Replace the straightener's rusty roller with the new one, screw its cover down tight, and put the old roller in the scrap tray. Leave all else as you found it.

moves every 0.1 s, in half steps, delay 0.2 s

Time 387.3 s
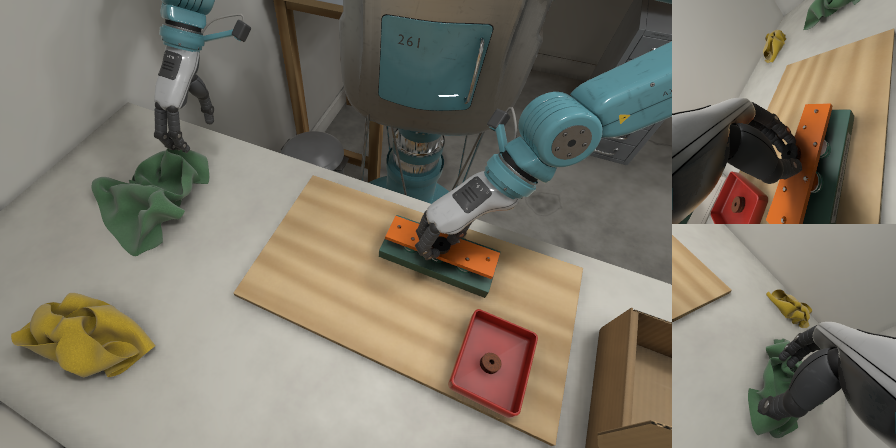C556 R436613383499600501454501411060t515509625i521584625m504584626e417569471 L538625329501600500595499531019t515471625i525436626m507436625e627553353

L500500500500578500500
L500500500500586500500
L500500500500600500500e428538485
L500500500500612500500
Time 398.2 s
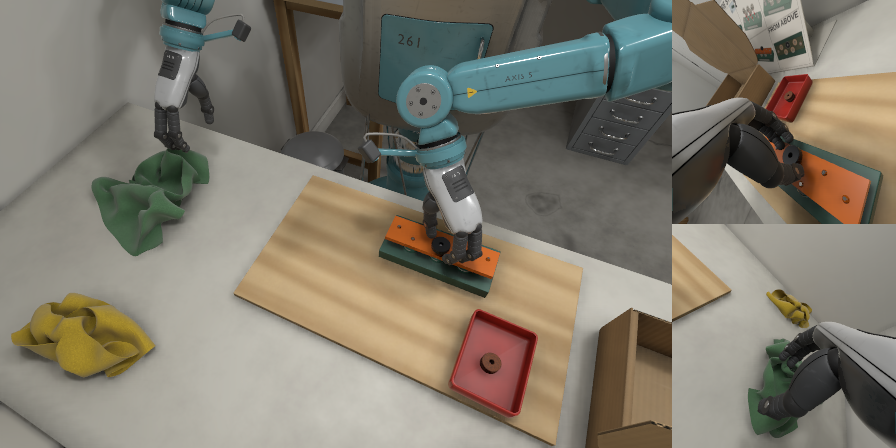C556 R436613383499600501454501411060t515509625i521584625m504584626e417569471 L538625329500600500431500573032t515477624i524430625m506430625e589560351

L498496500498464500500
hold
hold
L500502500500504500500t500498500
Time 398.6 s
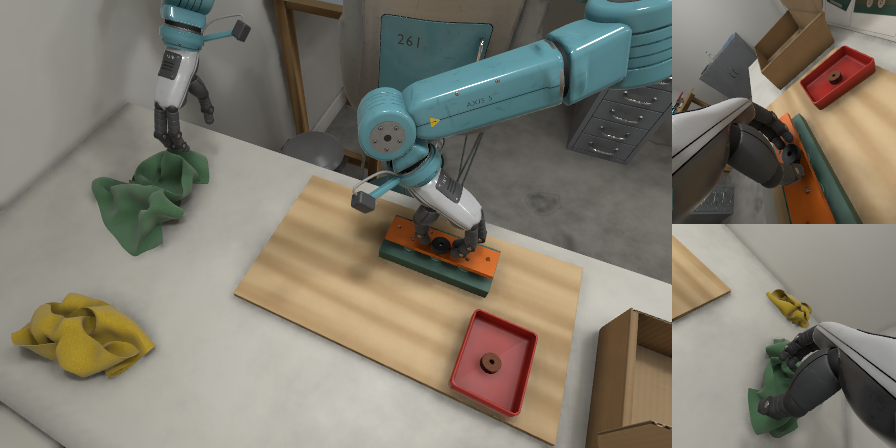C556 R436613383499600501454501411060t515509625i521584625m504584626e417569471 L538625329500600500406500533032t515477624i524430625m506430625e582559353

L500502500500508500500t500493500i500505500m500506500
L500500500500518500500t500489500i500510500m500511500
L500500500500534500500t500499500i500500501m501500500
L500500500500566500500t501495498i500499500m500499499e535474493
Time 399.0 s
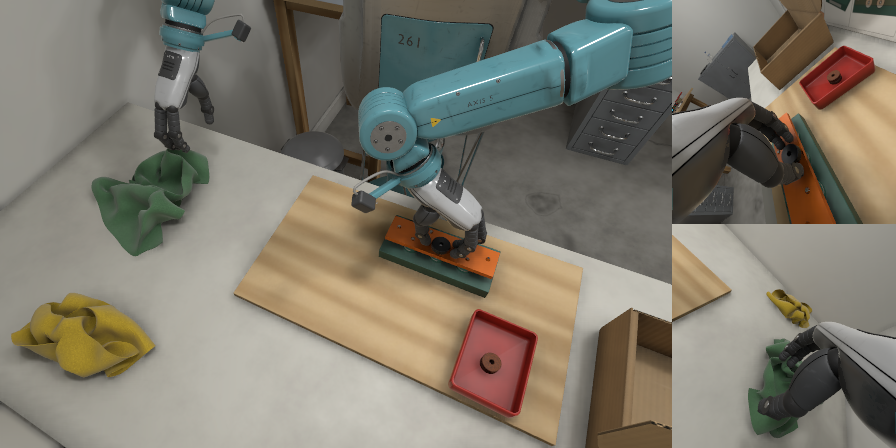C556 R436613383499600501454501411060t515509625i521584625m504584626e417569471 L538626329500600500407500537026t515474624i524433625m506433625e583558353

L500500500500596500500t501489496i499500499m500501498
L502500500500610500500t501485496i499505498m500505498e572466491
L504498499500612500500
L504498499500614500500t499486496i499505498m500506498e596480495
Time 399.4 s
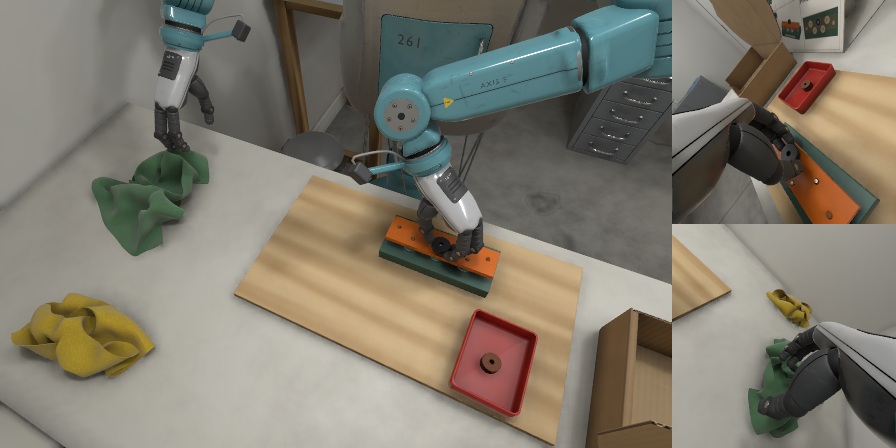C556 R436613383499600501454501411060t515509625i521584625m504584626e417569471 L538626329500600500440500580022t517471624i524434625m506434624e593552351

L501500498500614500500i499505499
L501498498500614500500e600496504
L503498497500610500500
L503500497500600502500t498487496e573500511
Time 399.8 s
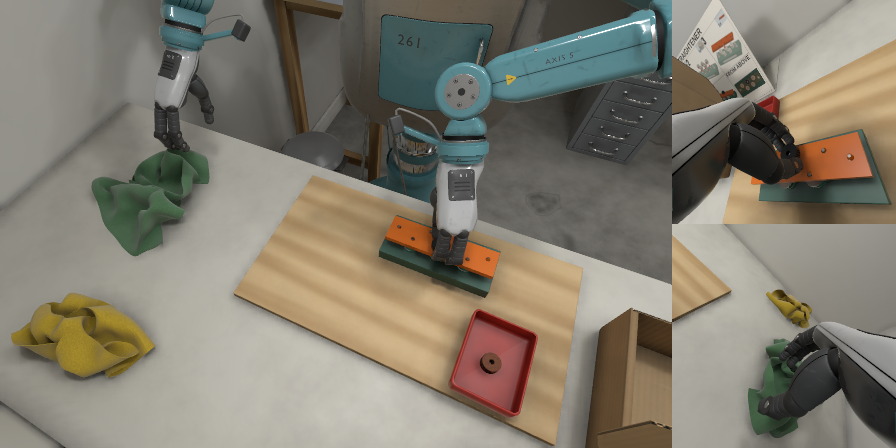C556 R436613383499600501454501411060t515509625i521584625m504584626e417569471 L538626330501600500520500598020t518470624i523435624m506434624e613550351

Re500500502 L501500498502588501500e545484514
L501500498502580500500
L501498496500570502500
L499498496500562502500e518522498
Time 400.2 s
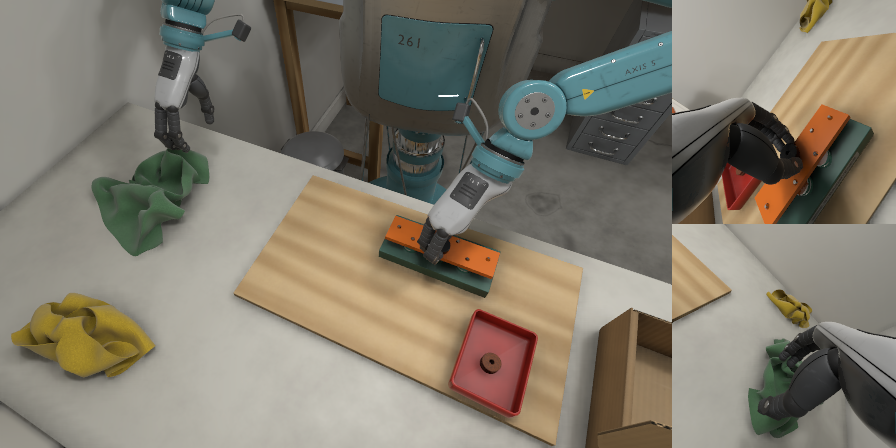C556 R436613383499600501454501411060t515509625i521584625m504584626e417569471 L538626330501600500579499561020t517469624i523435625m506434624e624548353

L499500496500558502500e520556491
L499500494500560502500e520578489
L499500496500568500500
L499500496500574500500
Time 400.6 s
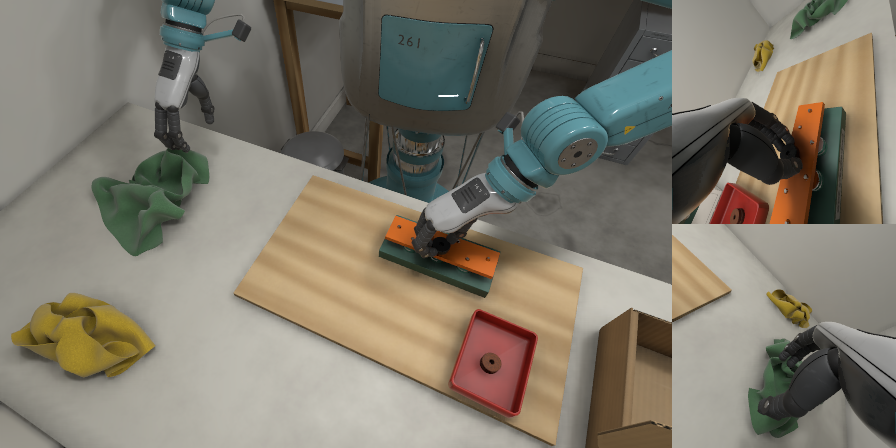C556 R436613383499600501454501411060t515509625i521584625m504584626e417569471 L538626330501600500598499520020t517470624i523435625m506434624e628557352

L497500497502584500500t497487496i500505499
L497500497502600501500e428542485
L497500497502610501500
L496500499500614500500
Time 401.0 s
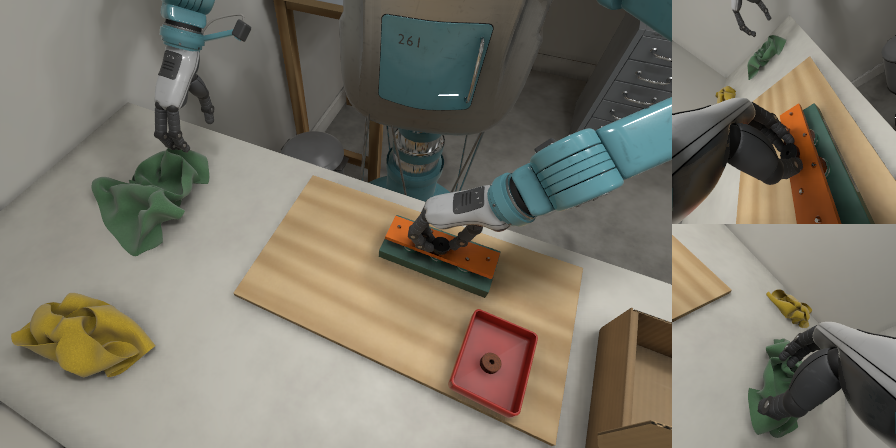C556 R436613383499600501454501411060t515509625i521584625m504584626e417569471 L539626329501600499593499462020t517470624i524435625m506434624e620569349

L496500499500614500500
L496500501502614500500e361500513
L497500503501592498500
L497498503501550498500
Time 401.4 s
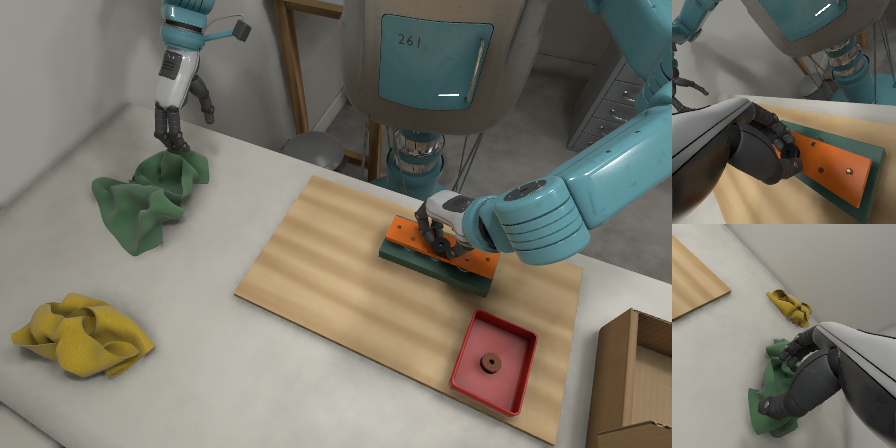C556 R436613383499600502454501411060t515509625i521584625m504584626e417569471 L539626329499600499535500406020t517470624i524435625m506434624e594572349

L497498503
hold
hold
L497498503500496500500t498493498i500502499m500504499
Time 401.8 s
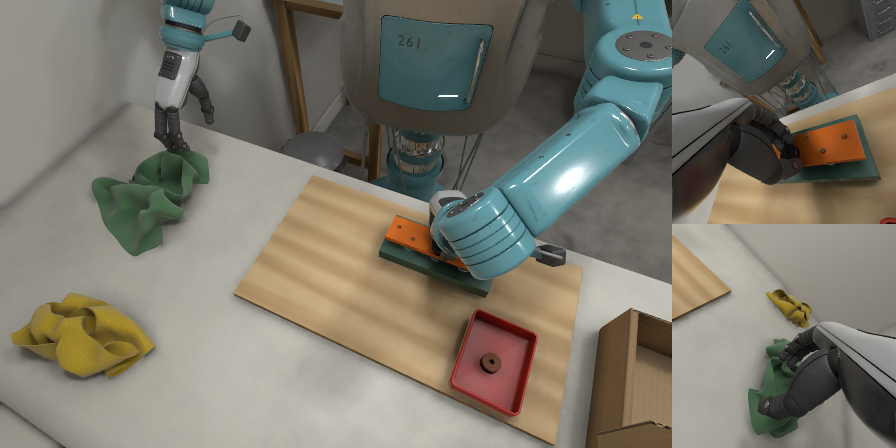C556 R436613383499600502454501411060t515509625i521584625m504584626e417569471 L539626329500600500503500400020t516470624i524435625m506434624e586572351

L497498503500492500500t500499500i500501500m500501500
L497498503500482500500t500501500i500499500m500499500
L497498503500466500500t500501500i500498500m500498500
L498498500500434500500t500501500i500497500m500497500
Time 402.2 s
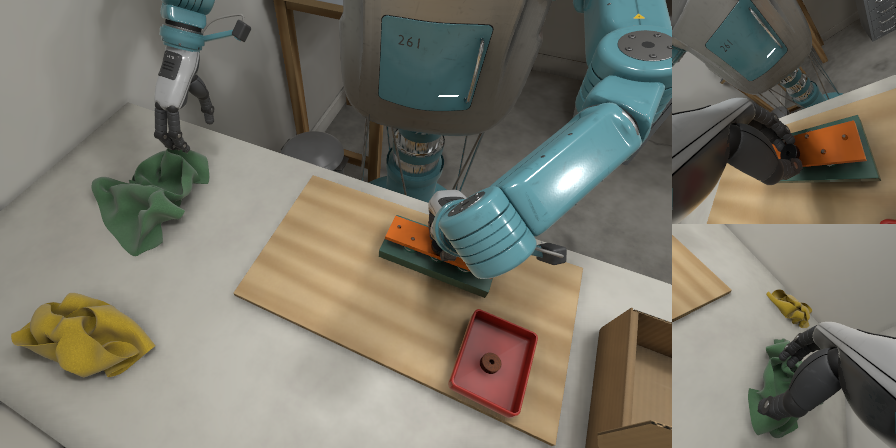C556 R436613383499600501454501411060t515509625i521584625m504584626e417569471 L538626329500600500507500400022t517471624i524435625m506434625e588571350

L500498500500404500500t500501500i500497500m500497500e612494487
L502498501500390500500m500499500
L502498501500386502500t500501499e625484504
L500500500500386502500
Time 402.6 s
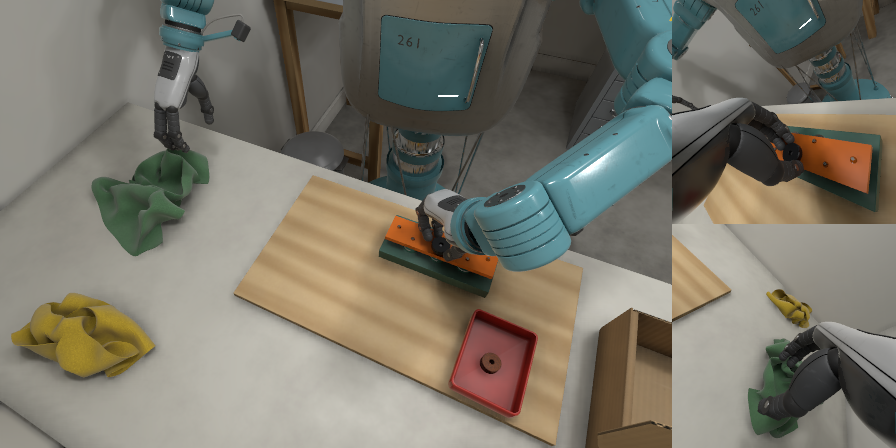C556 R436613383499600501454501411060t515509625i521584625m504584626e417569471 L538625329501600499557499418027t516474624i524432625m506431625e609570348

L500500500500388502500e584450516
L500498500501404504500t500501500
L500498502501424504500t499501501i500499500m500499500e526436514
L500500500500434502500t499502501
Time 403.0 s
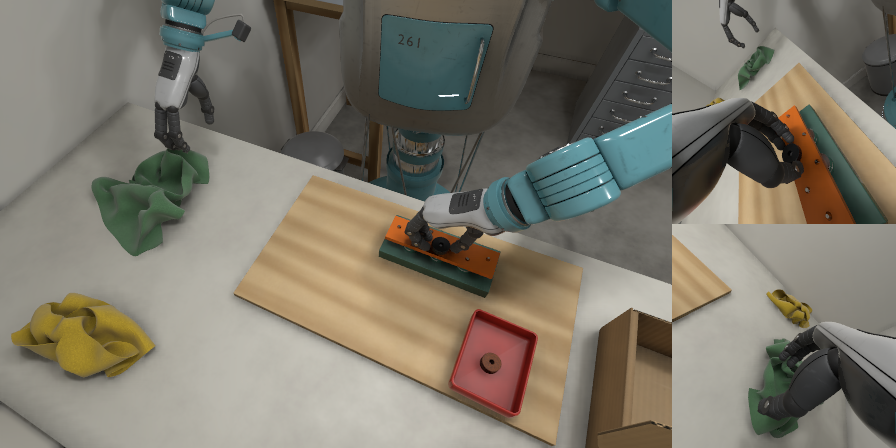C556 R436613383499600501454501411060t515509625i521584625m504584626e417569471 L538625329501600499599499485028t516474623i524431625m506431625e626562351

L500500500500436500500
L500500502500438500500e491460506
Re500500500 L500500502500438500500e498498500
L500500498500436502500e497520495
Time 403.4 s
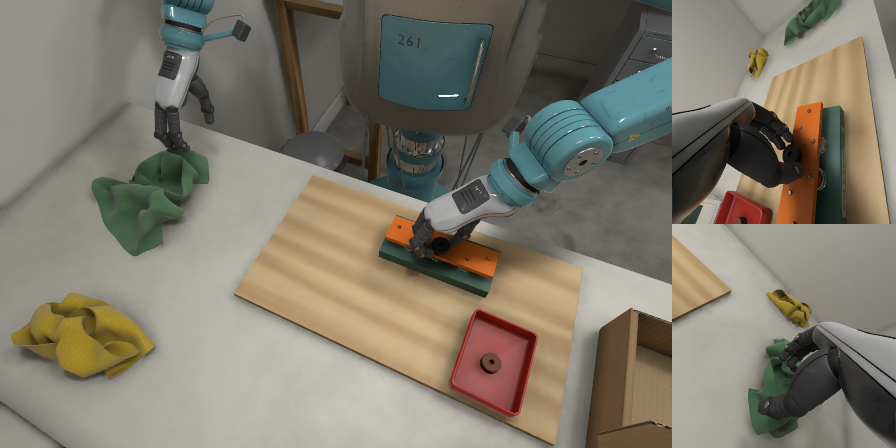C556 R436613383499600501454501411060t515509625i521584625m504584626e417569471 L538625329501600499594499534031t516476624i524430625m506430625e626549353

L500498498500424502500
L500500500500408500500i500499500
L498500499500396500500e433498488
L498500499498390500500
